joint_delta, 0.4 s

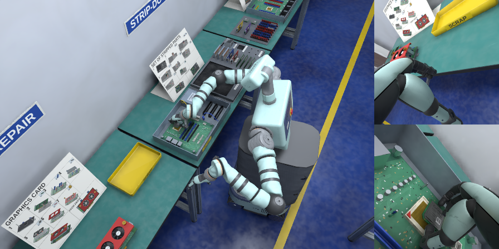R joints 102 14 -77 72 78 -99 119, 596 109 14, 3 0 -100, 100 -9 4, 26, tips 13 13 91, 13 66 92, 5 37 63. L joints -44 68 72 138 100 -96 78, 318 489 113, 0 0 -100, -87 -50 0, 81, tips 13 10 103, 18 -89 104, 3 -90 105. Torso joints 143. Base. Camera 81 1096 1511, 24 -54 -80, -94 -33 -6

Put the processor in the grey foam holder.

R500501500501500500500492t501505500i501494500m500500500 B500500500
